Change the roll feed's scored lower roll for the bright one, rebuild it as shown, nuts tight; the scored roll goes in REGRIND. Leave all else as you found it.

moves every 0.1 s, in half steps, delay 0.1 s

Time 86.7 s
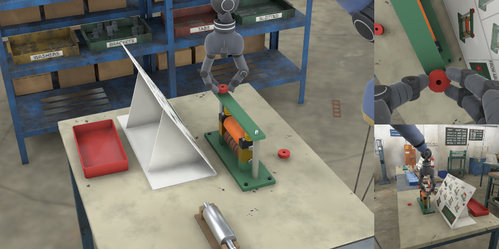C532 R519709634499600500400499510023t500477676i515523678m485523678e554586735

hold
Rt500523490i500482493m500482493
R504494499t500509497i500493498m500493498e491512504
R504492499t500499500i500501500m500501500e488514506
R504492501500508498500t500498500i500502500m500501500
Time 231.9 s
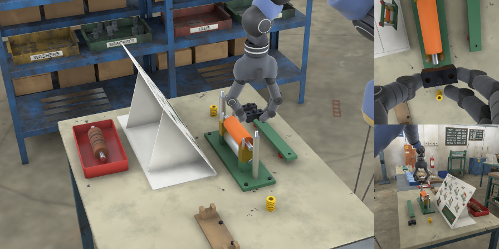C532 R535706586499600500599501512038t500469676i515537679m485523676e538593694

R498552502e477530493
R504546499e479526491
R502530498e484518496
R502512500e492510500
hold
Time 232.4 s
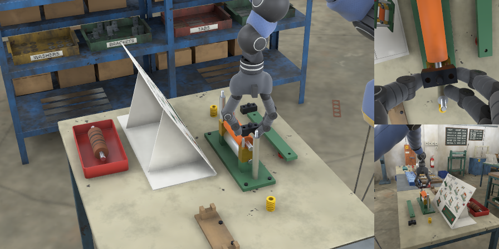C532 R534717586499600500599501512038t500469676i515537679m485523676e534598692

hold
hold
R504504499500502498500
R504510499500504498500
R502512498
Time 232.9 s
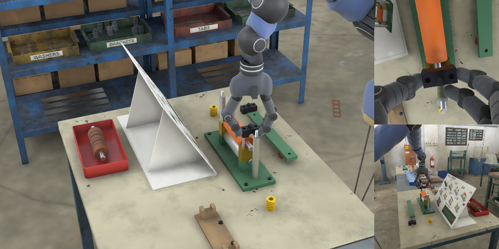C532 R534719586500600500599500510038t500469676i515537679m485523676e533599692

R502510500
R504508501
R504506499
R502502498
hold
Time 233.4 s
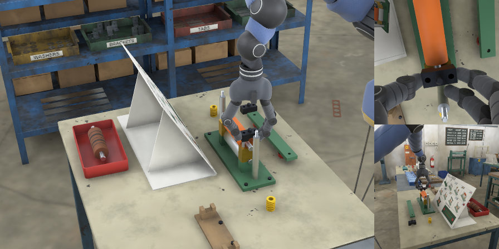C532 R534721586500600501599500510038t500469676i515537679m485523676e532600691

hold
R502508498
R502518498
R502522498
R504520499
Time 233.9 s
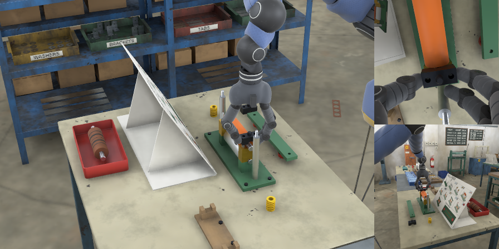C532 R534726586500600501599500510038t500469676i515537679m485523676e530602691

R504512499
hold
hold
R502498498t500507498i500488497
Rt500503499i500496499
Rt500499500i500501500m500501500
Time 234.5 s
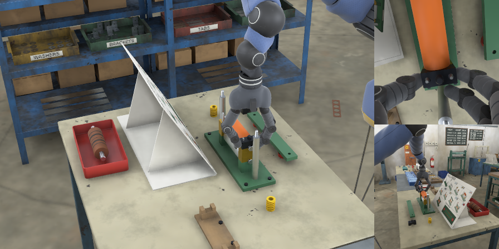C532 R534727586500600501599500510039t500468676i515537678m485523676e530604690

Rt500498500i500502500m500502500
Rt500497500i500503500m500504500
Rt500496500i500504500m500505500
Rt500490500i500508500m500515501
Rt500492500i500505500m500514502
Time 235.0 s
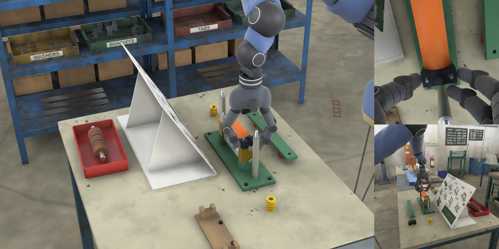C532 R534727586500600501599500510055t500461677i515544679m485533677e530604690

Ri500501500
Ri500497500m500505501
Rm500503500
hold
hold
R504484501t500498500i500501500m500502500e506492499
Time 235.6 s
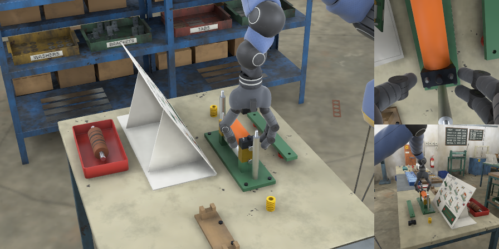C532 R534727586500600501599500510062t500457677i515542679m485541678e530604690

R504466501e514482503
R504438499e520472511
R504420499e526466514
R502418498
R501430504502500498500
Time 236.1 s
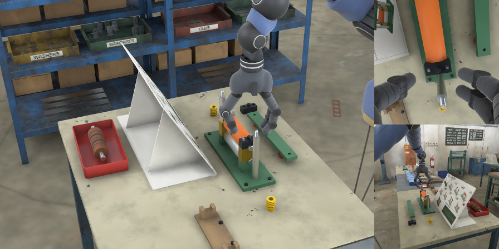C532 R534709587500600500599500510065t500456677i515543679m485543678e536595694

R505452524502496498500
R507470549500494500500
R509486578500490500500e511498578
R511494597500488500500e514502593
R514500604502488500500e513512599
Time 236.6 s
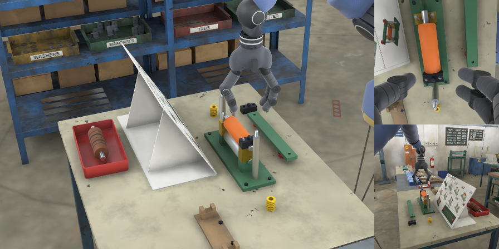C532 R536704603500600500598500517065t500456677i515543679m485543678e540592711

R514504604502488500500e514520602
R514506602502486500500e516524602
R514508604502486500500e517528604
R512514603502488500500e518534602
R512522601502488500500e519542599
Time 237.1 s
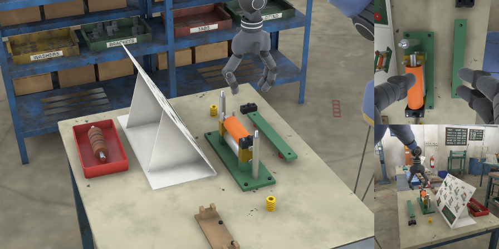C532 R538707634499600500595501530065t500456677i515543679m485543678e545599740

R511536595502488500500e514552591
R509550586502488500500e508558584
R510560584502488498500e507564577
R510562582502486500500
R511562580502486502500
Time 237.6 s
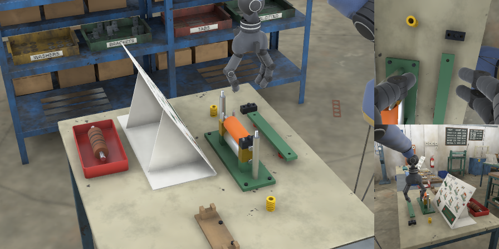C532 R540721657500600500591501541065t500456677i515543679m485543678e548616764

R511564578502488500500
R510564572502490500500e517578569
R509562561502490500500e517570559
R506546538502492500500
R504530519
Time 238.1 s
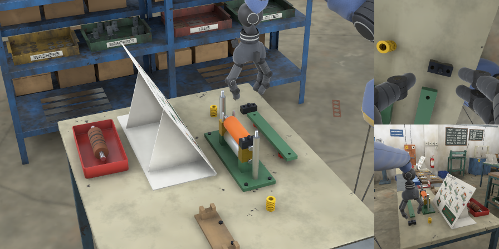C532 R542738675500600499587500550065t500456677i515543679m485543678e552635781

R503514505502498502500
hold
hold
hold
R504508501
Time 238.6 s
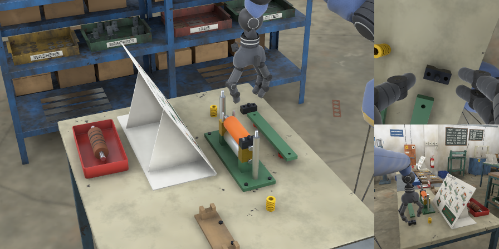C532 R542740675499600500586501551065t500456677i515543679m485543678e552636781

R504520501
R504534501
R502542498
R502536498
R502522498e498510500
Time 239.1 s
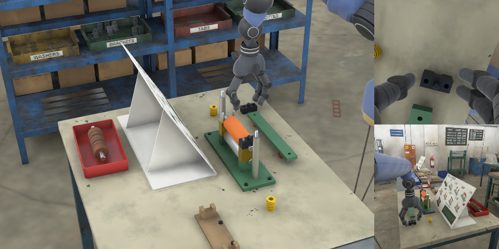C532 R542750676499600500586500551065t500456677i515543679m485543678e549640780

R502508498e502508502
R502500498500500500500e503508507
hold
hold
Rt500504500i500495500m500496500
Rt500512500i500487500m500488500
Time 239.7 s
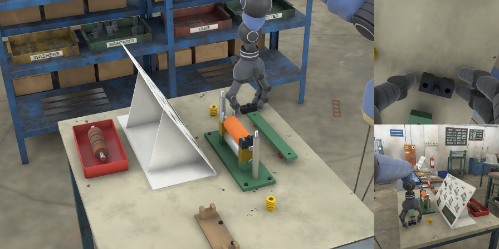C532 R542751676499600500586500551065t500456677i515543678m485543678e549639780

Rt500512500m500488500
Rt500512500i500487500m500488500
Rt500501500i500496500m500499500
Rt500504499i500499499m500496499
R504498499t500509497i500497498m500492498
